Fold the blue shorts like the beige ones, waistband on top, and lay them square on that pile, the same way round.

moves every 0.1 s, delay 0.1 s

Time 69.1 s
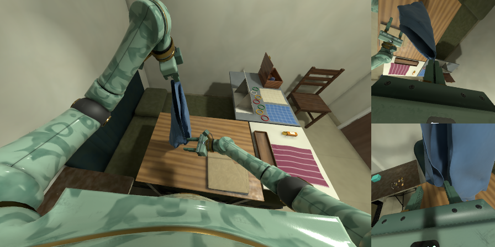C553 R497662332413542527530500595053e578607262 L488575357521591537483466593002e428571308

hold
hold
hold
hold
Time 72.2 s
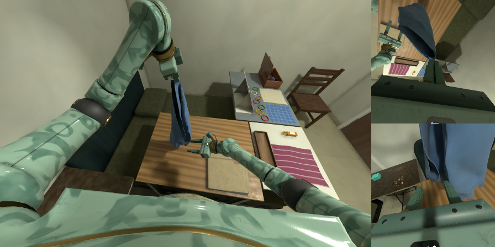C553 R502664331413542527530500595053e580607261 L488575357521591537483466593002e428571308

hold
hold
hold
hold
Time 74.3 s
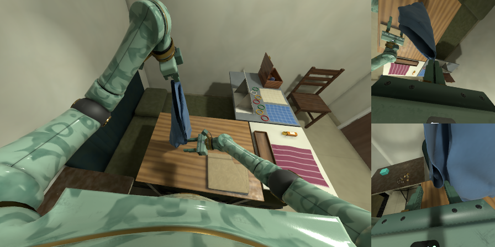C553 R495665332410542514516500599053e571605268 L488575357521591537483466593002e428571308

R492495498500496499500
R494496499
R497497499500499500500
hold
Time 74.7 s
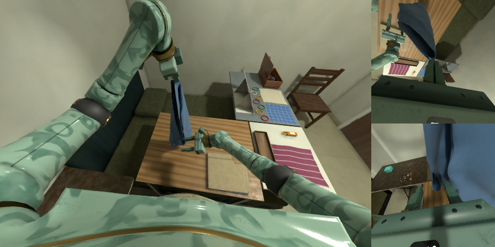C553 R492663331410543509510500600053e569604270 L488575357521591537483466593002e428571308

hold
hold
hold
hold
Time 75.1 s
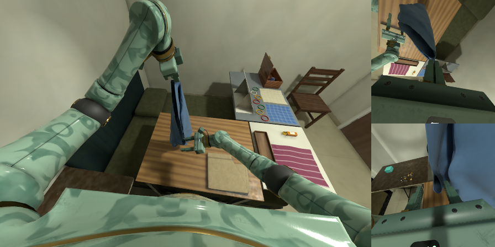C553 R491663331410542508509500600053e569604270 L488575357521591537483466593002e428571308

hold
hold
hold
hold
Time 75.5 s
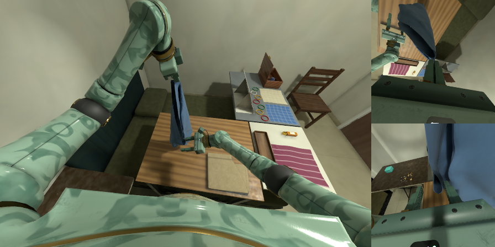C553 R491663331410542508509500600053e569604270 L488575357521591537483466593002e428571308

hold
hold
hold
hold
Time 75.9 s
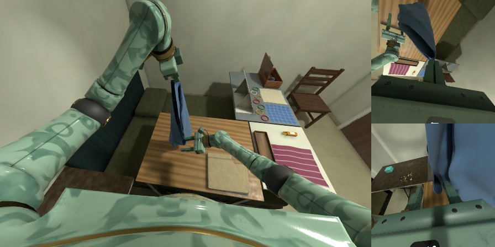C553 R491663331410542508509500600053e569604270 L488575357521591537483466593002e428571308

hold
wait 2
R500499500500500500489
hold
hold
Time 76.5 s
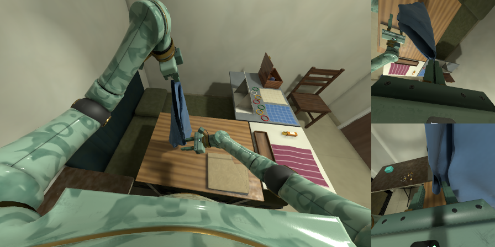C553 R491663332410542508509500600042e569604270 L488575357521591537483466593002e428571308

R500500499
R500500499500500500489
R499501499
R498501500500500500490
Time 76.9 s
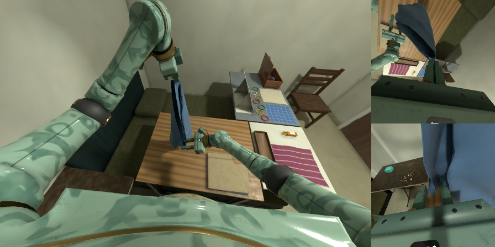C553 R491663331410542508509500600031e569604270 L488575357521591537483466593002e428571308

R497502501500500500491
R498502502500500500492
R498502501
R498502501
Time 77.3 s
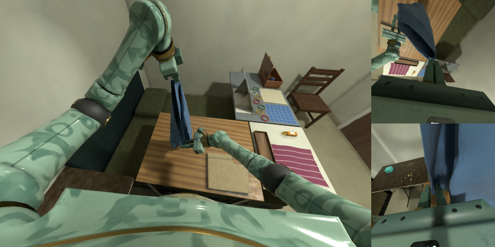C553 R490664332410542508509501600013e566604271 L488575357521591537483466593002e428571308

hold
hold
R500499499501500500487
hold
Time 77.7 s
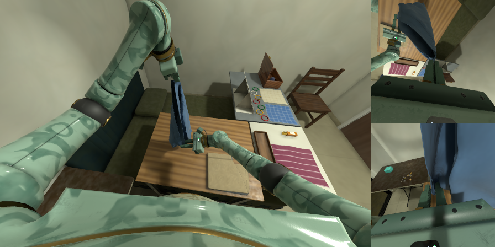C553 R490664332410542508509500600003e565604271 L488575357521591537483466593002e428571308

R500500499500500500500
hold
hold
hold
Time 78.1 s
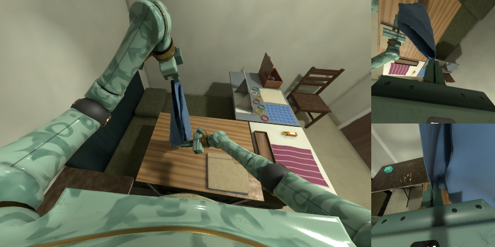C553 R490664332410542509509500600003e565604271 L488575357521591537483466593002e428571308

hold
hold
hold
hold
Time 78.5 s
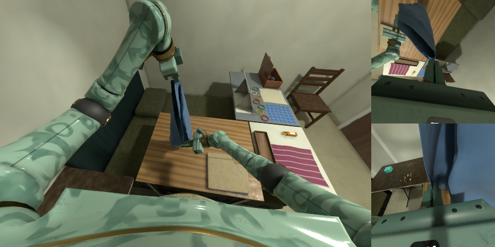C553 R490664332410542509509500600003e565604271 L488575357521591537483466593002e428571308

hold
hold
hold
hold
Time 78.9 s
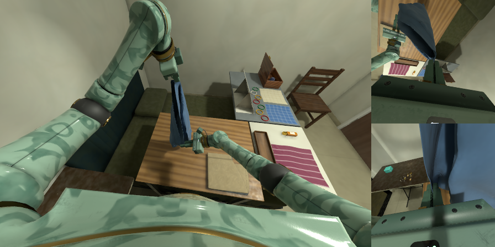C553 R490664332410542508509500600003e565604271 L488575357521591537483466593002e428571308

hold
hold
hold
hold
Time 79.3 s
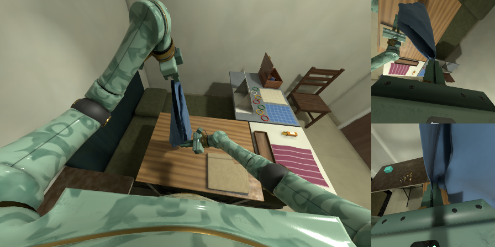C553 R490664332410542508509500600003e565604271 L488575357521591537483466593002e428571308

hold
hold
hold
hold
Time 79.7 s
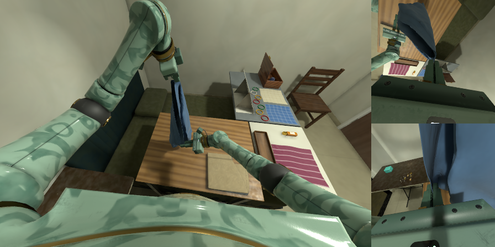C553 R490664332410542509509500600003e565604271 L488575357521591537483466593002e428571308

hold
hold
R503498500500500499500 L498499500500497499500
R505498500501501498500 L495499501499494498500
R508497501502501496500 L491499502499491496500
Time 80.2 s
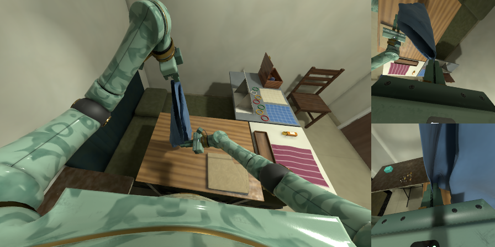C553 R490664332410543508509500600003e566604271 L488575357521590537482466592002e427571308

R510496502502501495500 L489499503499489495500
R512495503502502494500 L487500503498487494500
R513495503503502494500 L486500504498486493500
R513494502503502495500e520493502 L486500504498486493500
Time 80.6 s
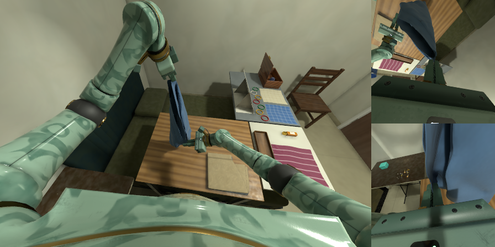C553 R495662334414550512512496599003e575603270 L483575358522590538462472588002e422571307

R512493503502502495500e520491503 L487501504498486493500
R512493503502502494500 L487501504498486493500
R512493503503501494500 L487501504498486493500
R512493503503501494500 L487501503497486493500e493505496
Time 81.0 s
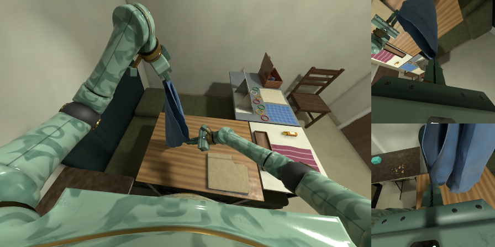C553 R500660335418555516514492599003e581600271 L478576360523589540444478580002e419572306

R512493503502502494500 L487502502497486493500
R511492503502502494500 L487503503498486493500
R511491503503502494500 L488503503498486493500
R511491503503502494500 L487504503498486493500
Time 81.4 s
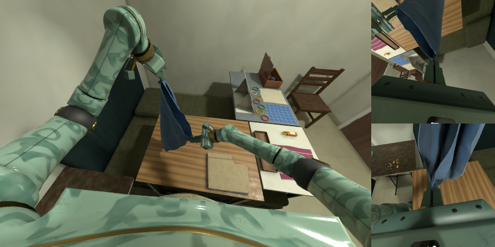C553 R505656336425563521516486598003e589594273 L471578362524588541425489566002e415575303

R511491504503502494500 L488504503498486493500
R511491504502502494500 L488504503497486493500
R511491504502502494500 L488504502497486493500
R510490504503502494500e510486506 L489504502498486493500
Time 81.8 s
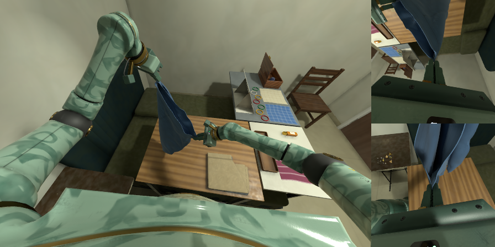C553 R510653338431567525517482597003e593590274 L467579364524587543414499551002e412576302

R510490504503502494500 L489505502498486493500
R510489504503502494500 L489505502497486493500e497508494
R510489505502502494500 L489505502497486492500e498508494
R510489505502502494500 L490506502498486493500e496507494
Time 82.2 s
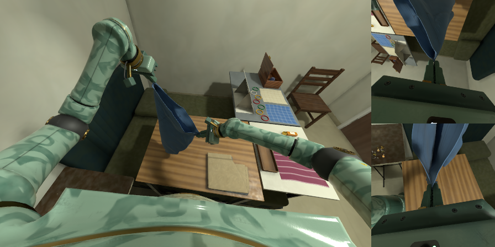C553 R514649340438572530518476595003e597585276 L462582365524586544406510532002e410579299

R509488505503502494500 L490506502498486493500
R509489504503502494500 L490506502498486493500
R509488505503502494500 L490506502497486492500
R508488505503502494500 L491507502497486492500
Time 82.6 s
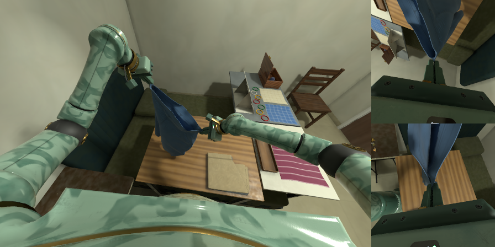C553 R518645342445576534519471594003e599582277 L458585366524586546403521511002e408582296

R508487505503502493500 L491507501497487492500
R508487505502502493500 L491507501498487492500
R508487505502502494500 L491507501498486492500
R507487505503502494500 L492507502497486492500e501508494
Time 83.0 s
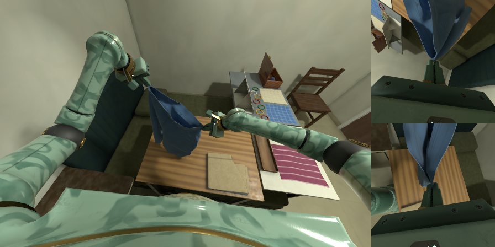C553 R521639344454580538518466592003e600579278 L454588367525585547406533490002e406584294

R507486506503502494500 L493508501497487493500
R507487506503502494500 L494508501498487493500
R506487505503502494500 L493508501498486492500
R505486505503502494500 L493508501497486492500
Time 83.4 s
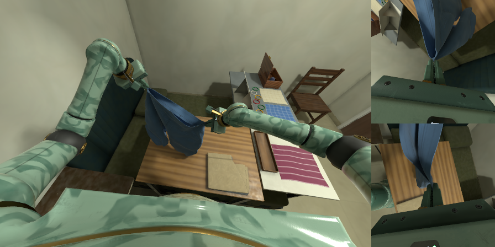C553 R524634347462582543518461590003e601576280 L451592368525584549414542471002e406587291

R505486506502502494500 L493509501497487492500
R505485506502502494500 L494509501497487492500
R505486506503502494500 L494509501497486492500
R505485506503502494500 L495509500497486492500
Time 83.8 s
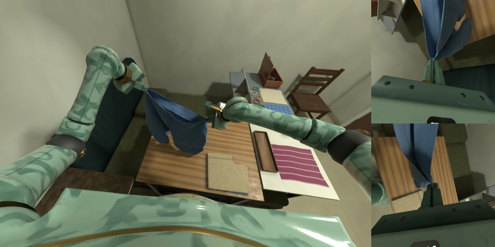C553 R527628350471584546517457589003e601573282 L448596369525583550428550452002e405590288

R504485505503502494500 L495509500497487492500e504509493
R503485506503502494500 L495509500498487492500
R502486506503502493500 L496510500498487492500
R503485506503503493500 L496509501497486492500
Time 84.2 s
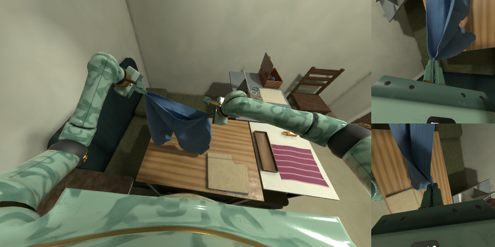C553 R529622353481584551515451586003e598569286 L445601369525582551448556436002e407595285

R502485506503503494500 L497510501497486491500
R502485507502502494500 L497510500497487491500
R502485506502502494500 L497509500497487492500
R502485506503502494500 L497509500498488492500
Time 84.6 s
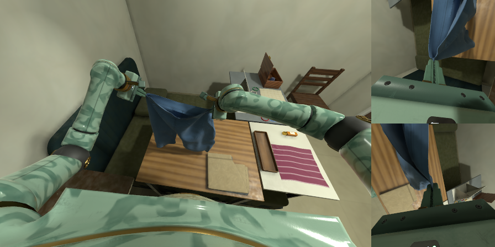C553 R529616355490583554513447584003e596567288 L444605370525581552467558426002e408597283

R501486505503502495500 L498508500498489493500
R501489504502501496500 L499507499498491494500
R500492503501501497500 L500504499499493496500
R500495501 L500502499499496498500
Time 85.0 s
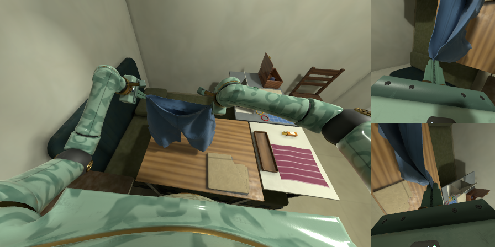C553 R530611358497582557511444582003e594564291 L443609370525581553485558420002e409599281

R500497500501500499500
hold
hold
hold
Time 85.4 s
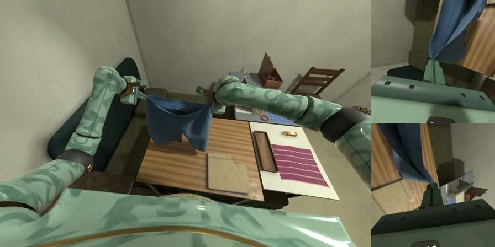C553 R530610358499582557510443581003e593563292 L443610370524581553489557419002e409599280

hold
hold
hold
hold
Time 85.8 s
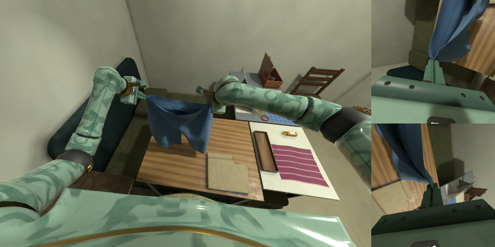C553 R530610358499582557510443581003e593563291 L443610370524581553489557419002e409599280

hold
hold
hold
hold
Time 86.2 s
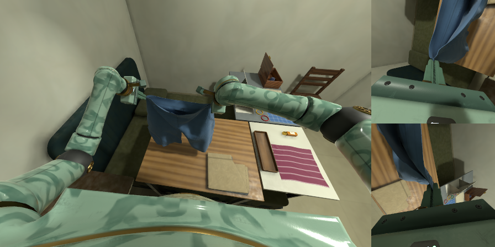C553 R530610358499582557510443581003e593563292 L443610370524581553489557419002e409599280

hold
hold
hold
hold
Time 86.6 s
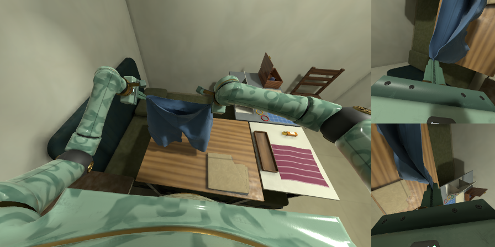C553 R530610358499582557510443581003e593563291 L443610370524581553489557419002e409599280

hold
hold
hold
hold
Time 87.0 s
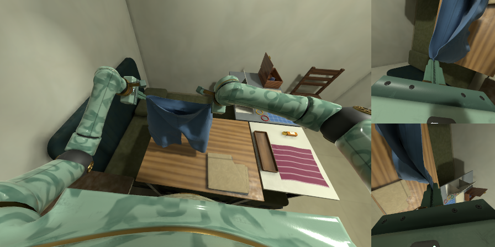C553 R530610358499582558510443581003e593563292 L443610370524581553489557419002e409599280

hold
hold
hold
hold
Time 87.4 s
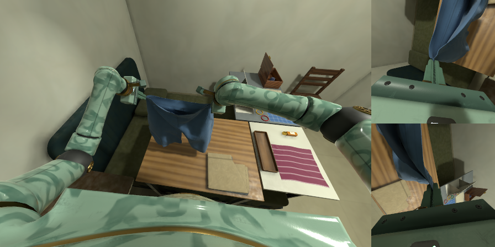C553 R530610358499582558510443581003e593563292 L443610370524581553489557419002e409599280

hold
hold
hold
hold
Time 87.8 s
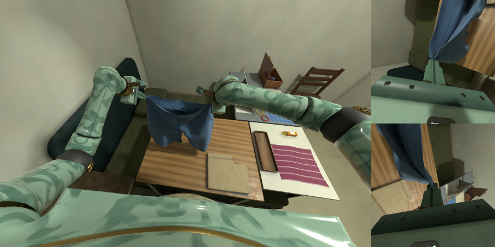C553 R530610358499582557510443581003e593563291 L443610370524581553489557419002e409599280

hold
hold
hold
hold
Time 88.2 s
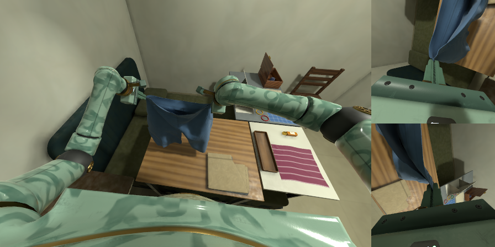C553 R530610358499582558510443581003e593563292 L443610370524581553489557419002e409599280

hold
hold
hold
hold
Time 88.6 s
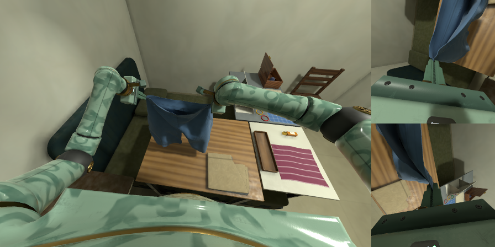C553 R530610358499582557510443581003e593563292 L443610370524581553489557419002e409599280

hold
hold
hold
hold
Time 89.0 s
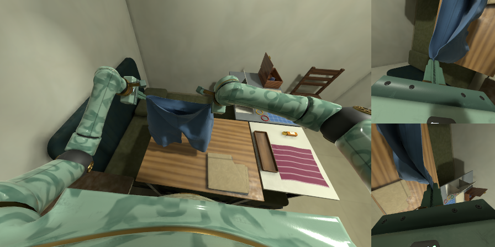C553 R530610358499582558510443581003e593563291 L443610370524581553489557419002e409599280

hold
hold
hold
hold
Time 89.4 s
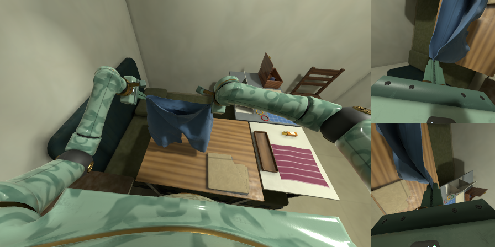C553 R530610358499582557510443581003e593563292 L443610370524581553489557419002e409599280

hold
hold
hold
hold
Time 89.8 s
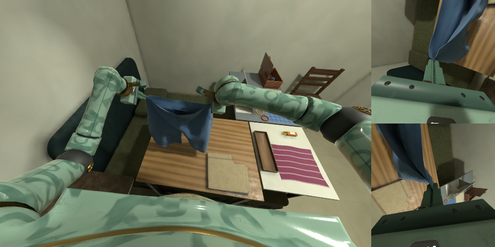C553 R530610358499582557510443581003e593563292 L443610370524581553489557419002e409599280

hold
hold
R500500504502500500500 L500500504502500499500
R500500509504500500500 L499500509505500499500
R499501514507500499500 L499500514507500499500e506503499
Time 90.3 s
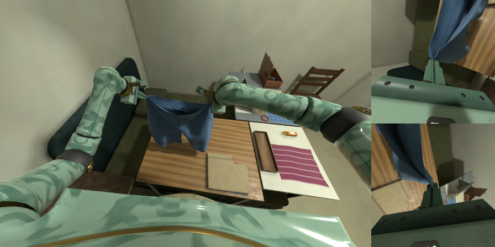C553 R530610359499581558510442581003e593563292 L443610371525580554489558419002e410599280

R499501517509500499500 L499500518509500499500
R499501520510500499500 L500501521510500499500
R499501522511500499500 L499501522511499499500
R500501522511500499500 L499501522511499499500
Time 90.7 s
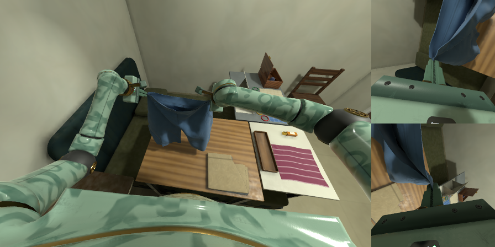C553 R530611367500574567509433574003e590565292 L443611378526573563490567426002e412600280

R499501522511500499500 L499501522511500498500
R499500522511500498500 L499500522511500498500
R499500522512500498500 L499500522512500498500
R499500522512500499500 L499500523512500499500
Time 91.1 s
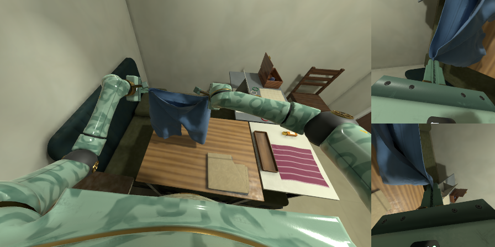C553 R529612377502563578508423563003e586568293 L443612388527562573492577437002e413600281

R499501521511500499500 L499499522511500499500
R499501520510500499500 L500499521511500498500
R500500518510500499500 L500500519510499498500
R499500514508499499500 L500500515508499499500
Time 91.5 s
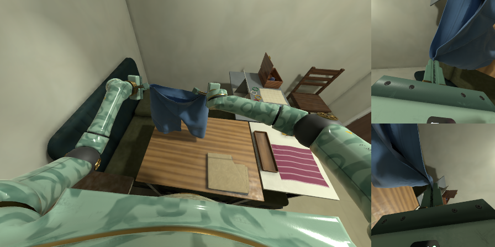C553 R529613387503549587506413549003e580572294 L442613399529548583493587452002e415599283

R499500510506499499500 L500499510506500499500e505499504
R500499505 L500499504
hold
L499498499
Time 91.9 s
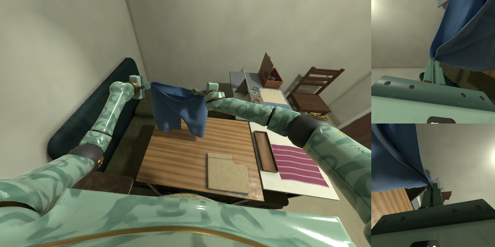C553 R529613391503543590505410543003e578572294 L443613403529542586494590458002e417599284

hold
hold
hold
hold
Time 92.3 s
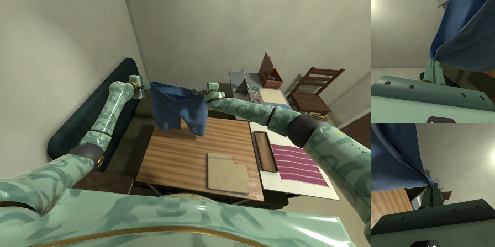C553 R529613391503543590505410543003e579572294 L442612403529542586495590458002e416599285

hold
hold
hold
R500499499501501500500
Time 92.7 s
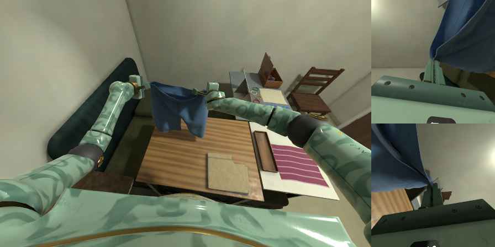C553 R529613391503543590505410543003e579572294 L442612403529542586495590458002e416599285

Re501500502 Le500504500
hold
R500498500e503503501 Le500507501
Re503505501 Le500508502
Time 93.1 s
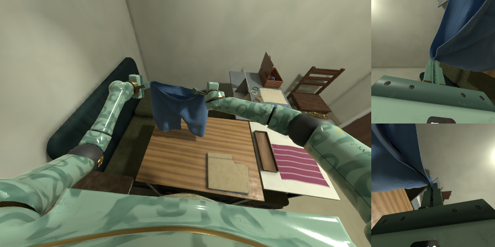C553 R529611391504542591505409542003e579571295 L442611403529542586495590458002e416599285

Re504506501 Le499510502
Re504506501 L500497499e499509502
Re504507501 Le499510502
R500498499e504507501 Le499511503
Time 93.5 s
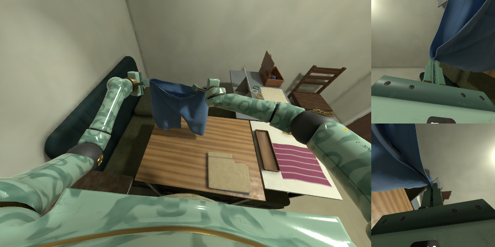C553 R529607391504542590505410542003e580569295 L442607403529542586495590458002e416598285

Re504508501 Le499512503
Re504509501 Le499513504
Re504509502 Le499513504
Re504510502 Le499514505
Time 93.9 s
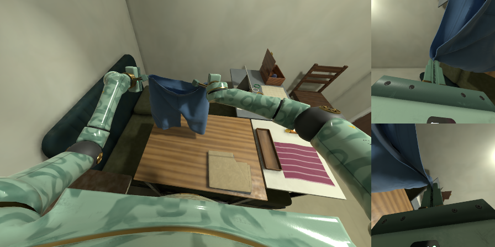C553 R529601391503542590505410542003e581566296 L442600403529542586494590458002e416597287

Re504511502 Le499514505
Re504511502 Le499515505
Re504511502 Le500515506
Re503512502 Le500515507
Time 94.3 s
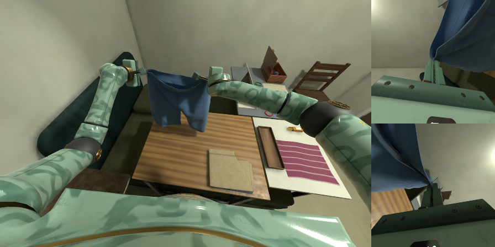C553 R529592391503542591505409542003e583563296 L442592403529542586495590458002e415595289

Re503511502 Le499515507
Re503511502 Le499514507
Re503511502 Le499514507
Re503512502 L500498499e499514507
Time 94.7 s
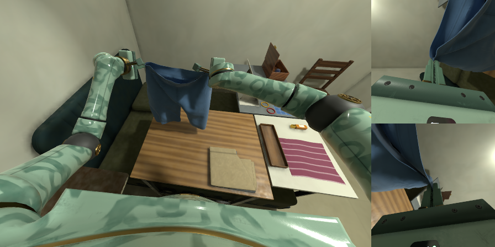C553 R529582391503542591505409542003e584558297 L442582402529542586495590458002e415592292

Re502512502 Le500514508
Re502512502 Le500513508
Re502511502 L500499499e500513508
Re502511502 Le500513508
